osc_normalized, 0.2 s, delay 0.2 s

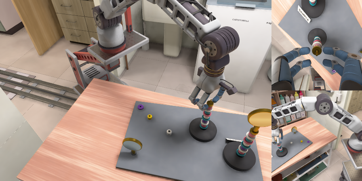R 992 -66 1027, 1 1 -100, -7 -100 -2, 30, tips 19 -23 131, 18 23 130, -18 23 131, -18 -23 131. Base. Camera 1229 -546 1607, -57 41 -71, 64 76 -7

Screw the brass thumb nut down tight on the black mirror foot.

[0.002, -0.004, -0.002, 0.007, 0.004, 0.064, 0.71, 0.000, 0.014, 0.000, 0.000, 0.001, 0.000, 0.000, -0.024, 0.000, 0.000, 0.024, 0.000, 0.000, 0.000, 0.000]
